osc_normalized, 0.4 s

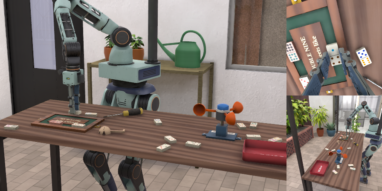R 432 44 58, 0 0 -100, -96 -28 0, 27. Base. Camera 1741 1423 590, -78 -58 -24, -60 80 0

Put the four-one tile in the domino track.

[0.001, -0.001, -0.026, 0.000, 0.000, 0.000, 1.00, 0.000, 0.000, 0.000]
